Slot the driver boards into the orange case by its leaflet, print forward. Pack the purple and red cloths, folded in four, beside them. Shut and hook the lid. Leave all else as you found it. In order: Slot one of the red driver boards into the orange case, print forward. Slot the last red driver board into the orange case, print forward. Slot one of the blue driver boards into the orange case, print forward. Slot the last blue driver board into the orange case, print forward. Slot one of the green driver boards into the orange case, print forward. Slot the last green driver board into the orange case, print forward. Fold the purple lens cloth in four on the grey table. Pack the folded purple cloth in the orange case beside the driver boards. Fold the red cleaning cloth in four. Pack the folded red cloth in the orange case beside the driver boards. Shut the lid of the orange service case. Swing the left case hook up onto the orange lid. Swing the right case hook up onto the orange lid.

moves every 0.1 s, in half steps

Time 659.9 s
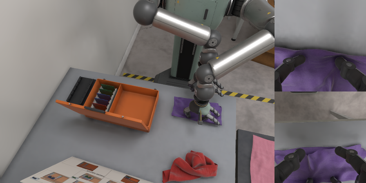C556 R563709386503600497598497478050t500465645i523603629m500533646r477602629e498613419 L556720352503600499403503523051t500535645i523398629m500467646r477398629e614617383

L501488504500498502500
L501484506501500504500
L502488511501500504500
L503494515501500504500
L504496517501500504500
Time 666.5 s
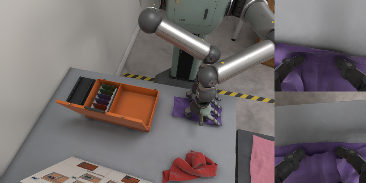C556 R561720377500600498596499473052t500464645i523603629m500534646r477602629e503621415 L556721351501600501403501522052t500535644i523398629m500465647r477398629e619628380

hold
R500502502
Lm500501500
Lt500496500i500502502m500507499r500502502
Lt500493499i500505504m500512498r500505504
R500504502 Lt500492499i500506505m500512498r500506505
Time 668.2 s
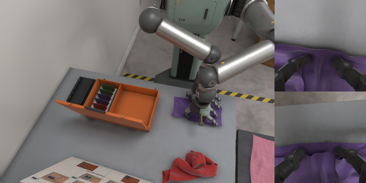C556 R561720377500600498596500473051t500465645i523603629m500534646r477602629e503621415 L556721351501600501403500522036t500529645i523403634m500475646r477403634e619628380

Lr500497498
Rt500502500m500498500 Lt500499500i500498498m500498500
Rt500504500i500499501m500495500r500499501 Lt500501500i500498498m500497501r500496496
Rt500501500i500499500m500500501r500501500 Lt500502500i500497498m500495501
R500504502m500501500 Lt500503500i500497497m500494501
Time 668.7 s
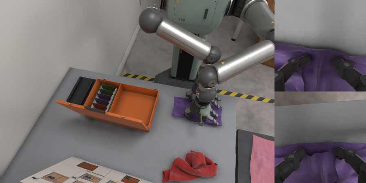C556 R561720377500600498596500473048t500465645i523602630m500531646r477603629e503621415 L556721351501600501403500522038t500530645i523399631m500475646r477401633e619628380

Rt500501500i500501499m500501500 Lm500493501r500498498
Rt500502500i500504496 Lt500503501i500499499m500493501
Ri500504496 Lt500504501m500492501
Lr500498498
Rt500503500i500502498m500498500r500501499 Lt500502501m500495501
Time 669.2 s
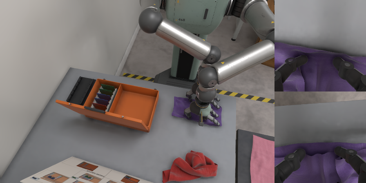C556 R561720377500600498596500473049t500465645i523599632m500532646r477601630e503621415 L556721351501600501403501522044t500531645i523397629m500470646r477403634e618628380

Rm500496500 Lr500494495
Rt500501500m500499500 Lt500498500i500501501m500504500r500494495
Lt500494499i500505504m500510498r500497498
Rt500505499i500502498m500494499r500501499 Lt500489498i500506505m500517496r500504503
Rt500502500i500504497m500498500r500502498 Lt500487497i500506505m500519495r500507506
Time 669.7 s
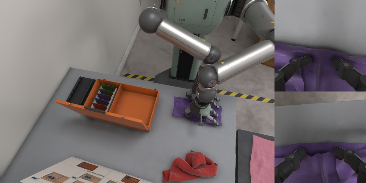C556 R561720377500600498596500473045t500466645i523599633m500528646r477601631e503621415 L556721351501600502403500523028t500527644i523402633m500481644r477402633e618628380

Rm500499500 Lt500500501i500501501m500495502r500502502
Rt500506500i500503498m500493499r500501499 Lt500504502i500495496r500494495
Rt500511498i500497502m500486496r500498502 Lt500507502r500494495
Rt500515497i500494505m500481494r500495504 Lt500507502m500493501
Ri500491507m500487496r500493506 Lt500507502r500498498
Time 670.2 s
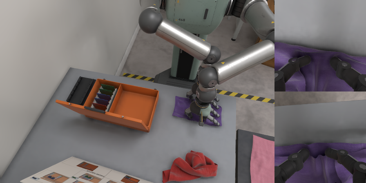C556 R561721377500600498596500473021t500475643i523595635m500513642r477597634e503621415 L556721351501600502403501522033t500526644i523398630m500476646r477399630e619628380

Rt500498502i500503498m500512504r500504496 Lt500507502m500494501
R500498502500500500500t500493503i500506495m500517505r500507494 L500498502500500500500t500508502r500499499
Rt500491503i500508493 Lm500496501r500497497
Rt500491502 Lt500506501m500498501
Lt500504501m500501500r500497497
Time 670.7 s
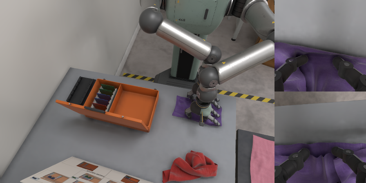C556 R562720377500600498596500474038t500472645i523596635m500527646r477602629e503621415 L556721351501600502403500522043t500531646i523398630m500471647r477399631e619628380

Rt500492501i500504497 Lr500497497
hold
Lt500501500m500501500
Ri500504496
Rt500497501i500504496
R495500503499500498500t500501500i500503497m500497500 Lt500499500
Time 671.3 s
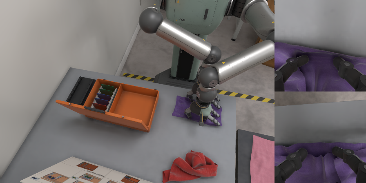C556 R561720377500600498596500473042t500468645i523599632m500528646r477603629e503621415 L556721351501600502403500522042t500531646i523398630m500472647r477400631e619628380

R495496503499500496500t500504499i500502498m500493498r500499501
R495494503499500496500t500503499m500495499 Lt500499500
Rt500499500m500503500r500499500 Lt500499500
Rt500494500m500510501 Lt500499500m500501500
Ri500503498m500511501r500501499 Lt500499500
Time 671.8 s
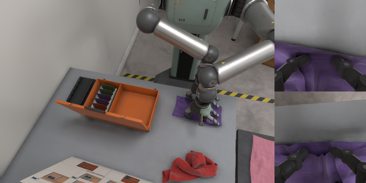C556 R561720377502600498596497474040t500469645i523597634m500527646r477600632e501621416 L556721351501600502403500522040t500530645i523398630m500472647r477400631e619628380

R499502504r500504496 Lt500498500
R499506504i500504496r500504496 Lt500498499
R500508502i500504497r500504496
R500508502r500502498 Lt500498499
Rt500498501
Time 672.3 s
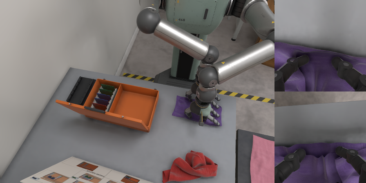C556 R561720377502600498596498473051t500465644i523602630m500534646r477599632e501621415 L556721351501600502403501522038t500529645i523398630m500473647r477400631e619628380

hold
hold
Rr500502498 Lt500501500
Rt500498501 L498502501t500502500m500498500
Rt500497501 L497504503
Rr500505495 Lm500497500e494498501
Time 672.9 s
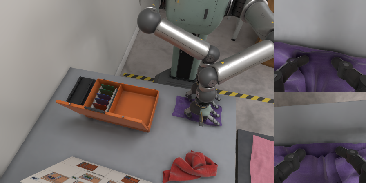C556 R561720377501600498596498473051t500465644i523602629m500534646r477597634e502621415 L556721351501600501403501522038t500528644i523398630m500473646r477400631e618628380

Lt500502501
Rt500497502
L500504502t500503501m500498501
Lm500498501
Rt500496501 Lt500504501
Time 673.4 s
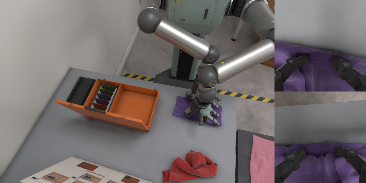C556 R561720377501600498596498473051t500465645i523602629m500534646r477598633e502621415 L556721351501600501403501522039t500528644i523398630m500472646r477400631e618628380

L500506502e491492502
hold
Lt500504502m500497502
Lt500504502
Rt500496501 Lt500505502
hold
Rt500499500m500499500 Lt500505501m500496501
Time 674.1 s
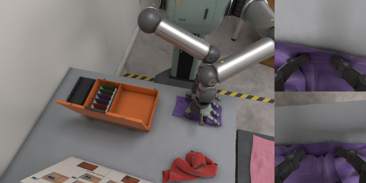C556 R561720377501600498596498474052t500465645i523602629m500534646r477598633e502621415 L556721351501600501403501522039t500529645i523398630m500473647r477400631e618626380

Rt500504499i500499501m500494499r500504497
Rt500501500i500501500m500499500r500505496 Lt500503501m500498501
Rt500503500m500497500
Rt500504500i500499501m500494500r500501498
Rt500500501i500499500m500500501r500501499 Lm500499501
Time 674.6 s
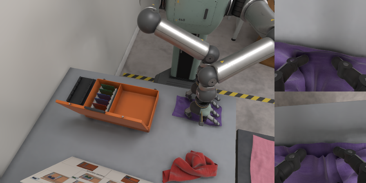C556 R561720377501600498596499473044t500467644i523602630m500529646r477600631e502621415 L556721351501600501403501522039t500529645i523398630m500472647r477400631e618626380

Rt500502500m500498500
Rt500506500i500499501m500493499r500501499 Lt500503500
Rt500510498i500497502m500486496r500497502 Lt500499500m500502500r500498498
Rt500514497i500495504m500482494r500494505 Lt500494499i500502501m500508498r500499499
Ri500494505m500487496r500494505 Lt500490498i500506505m500514496r500502502
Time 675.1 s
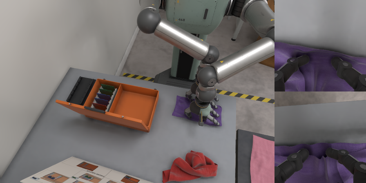C556 R560721377501600498596499473023t500473643i523596635m500514642r477594636e501622415 L556721351501600501403501523034t500527645i523399630m500476646r477400632e618626380

Rt500499501i500506495m500511503r500507494 L500508502t500488497i500506505m500517495r500505504
Rt500494503i500507494r500508493 Lt500491498i500506505m500510498r500507505
Rt500492503i500507494r500508493 Lt500495499i500506505m500502500r500507505
Rt500492503 Lt500498501i500507505m500497502r500506504
Lt500499501i500506504m500496502
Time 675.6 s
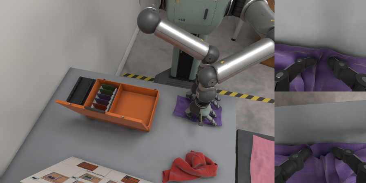C556 R561720377502600497596498474036t500473644i523602630m500527646r477602630e501621415 L556721351500600502403500523017t500520643i523409638m500486644r477409639e618626380

Rt500492503r500501499 Lt500500501i500501501m500496502r500501501
R498500501500500500500 L500500502500500500500t500499501i500499499r500499499
R498500501t500492502 Li500498498r500497498
Rt500493502 Li500496497r500497497
Rt500494501 Lt500499500i500497498m500501500
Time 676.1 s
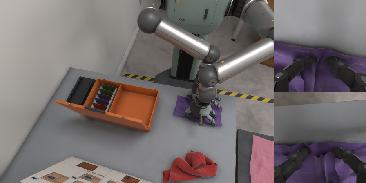C556 R561720377501600498596498474041t500469646i523602629m500528646r477602629e502621415 L556721351500600502403499523019t500520644i523407636m500483646r477408637e618626380

Lr500498498
Lm500501500r500498499
R497508503t500496500 L502504500499500496500i500497497m500499500r500496497
R497510503t500497500 L502504500497500493500t500501500i500493495m500497501r500493495e486510499
R497510503500500498500 Li500492493r500492494e490514498
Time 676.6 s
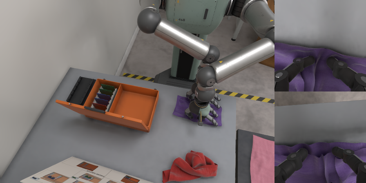C556 R561720377501600497596498474040t500469645i523602629m500528646r477602629e502621415 L555721351502600501403502523020t500520644i523402633m500483646r477401633e617626380

Rt500497501 Lt500501501m500497501
Rt500497501 Lt500501501
Rt500498501 Lm500500501
Rt500501500 Lt500500501m500502499
Rt500504499i500499500m500495499r500499501 Lt500495499i500502502m500509497r500502501
Rt500501500i500500499m500500501r500501500 Lt500491497i500504504m500515494r500505505
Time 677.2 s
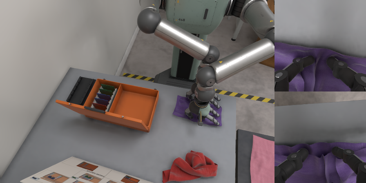C556 R561720377501600498596498473039t500471644i523602630m500527646r477602629e502621415 L555721351502600501403502523018t500520644i523398629m500484645r477398630e617627380

Li500506505m500512496r500508507
Rt500505500i500502498m500494499r500498502 Lt500495499i500506505m500505499r500507506
Rt500510498i500499500m500485495r500495504 Lt500499501i500506505m500498502r500506505
Rt500513497i500496503m500480493r500493506 L501502502500500500500i500507505m500496503
Rt500513497i500495504m500485495r500493505 Lt500501501i500506504m500496502r500501500
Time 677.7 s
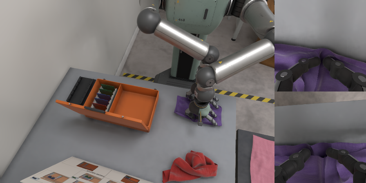C556 R560721377501600498596498473020t500476643i523595636m500514643r477598633e501622415 L555721351502600501403502523004t500513643i523406636m500492644r477409638e617627380

Rt500511498i500496503m500491498r500494505 Lt500502501i500502501m500496501r500497498
Rt500496503i500509492m500513506r500506494 Lt500503502i500494495m500495502r500492494
R501502502t500492504 Lt500504502i500489492m500494502r500491492
Rt500493504m500511504r500504496 Lr500494495
Rt500493504r500504496 Lt500504502i500493495r500496496
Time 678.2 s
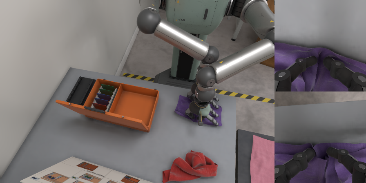C556 R561721377502600498596498474021t500481643i523596635m500519646r477597634e501622415 L556721351502600501403502522010t500514643i523400631m500487646r477402633e617627380

Rt500495503i500507494r500505495
Rt500498501m500498500 Lt500504502m500497501
Rt500504499i500504497m500490497r500504497 Lr500498498
Rt500509497i500498502m500484494r500500499 Lt500505503m500497502r500495495
Rt500509497i500493505m500485494r500496503 L500504502i500498498
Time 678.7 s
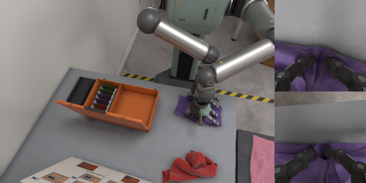C556 R561721377501600498596498473010t500483643i523600631m500512644r477599633e501622415 L556721351502600501403502522012t500515644i523399631m500486646r477403634e617627380

Rt500497502i500499500m500506503r500501499 Lt500506503
Rt500493503i500505496m500512505r500506495 Lm500497501
Rt500491504m500512505 Lt500507502
Rt500491504
Rt500490504 Lt500507502m500497501
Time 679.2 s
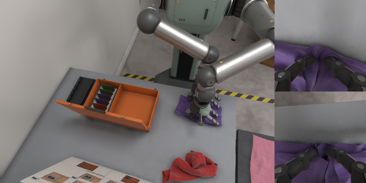C556 R561721377502600498596497474015t500485644i523603629m500517646r477602630e501622415 L556721351502600501403502522013t500515645i523399631m500485647r477402633e617627380

Rt500490503
R498500501t500489503m500501500 L498498501t500507503
R498500501t500489503
Rt500490503 L498500501t500506502m500499500
Rt500492502 Lm500502499
hold
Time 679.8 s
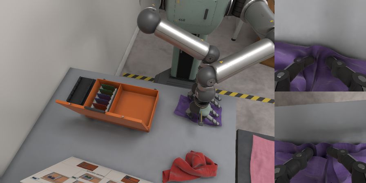C556 R562720377502600498596497474023t500478646i523603629m500518647r477603629e501621415 L556721351502600501403502523017t500519646i523399631m500484647r477402633e617627380

hold
R497502503t500495501 L500506502t500503501
R497500503t500494501 L499508504t500498500i500498498m500502500
R497498503500502500500t500495501 L499508504500500500500t500495498m500505498
R498496501t500495501m500502500 Lt500489496i500501500m500513495r500498498
R500492502500504500500t500493500m500505500 Lt500483493i500503503m500523489r500501500
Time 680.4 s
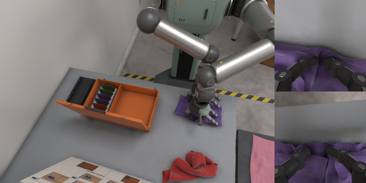C556 R561720377502600498596498472029t500473646i523603629m500519647r477603629e501621416 L555721351502600501403501523003t500513644i523401633m500493644r477403634e617627380

R501490504t500493499m500509500 Lt500480491i500506504m500526486r500503503
R501490504500504500500m500511500 Lt500483492i500506504r500504503
R499492504500504500500t500494499m500512500 Lt500483492i500506505r500503502
R499494504500504500500t500492499m500512500 Li500507504r500504502
R501496504500504500500t500490500m500512500 Li500507504m500522488r500505503
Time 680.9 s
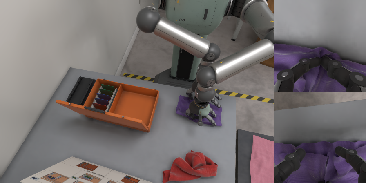C556 R561718377502600498595498469054t500464645i523603629m500535647r477603629e501620416 L555721351502600501403502523000t500510643i523411639m500494643r477410639e617627380

R501496504500504500500t500488500m500512500 Li500507504r500506504
R501496504500504500500t500488500m500512500 Li500507504r500507504
R499498504500504500500t500489500m500510500 Li500507504r500505503
R499500504500504500500
R501500504 Lr500502501
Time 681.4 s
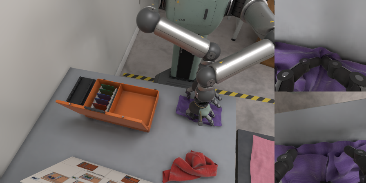C556 R561717378501600498594498465082t500450646i523603629m500549647r477603629e501620416 L556721351502600501403502523000t500510643i523420644m500495643r477417643e617627380

R501498504500504500500 Li500502501
R501498504
R499500504500502500500 Lr500502501
R499500504500502500500
hold
